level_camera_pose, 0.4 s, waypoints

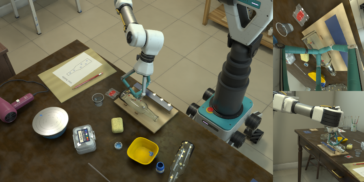R -43 1044 896, -29 91 -28, 93 20 -29, 0, tips 0 -5 167, 5 3 168, -5 3 167. Camera 1087, -2 74 67, 100 3 0
R489761474471591472593520471000t500500500i500500500m500500500

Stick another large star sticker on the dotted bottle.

R490759474472592472593520471026t500484501i511506500m488506500
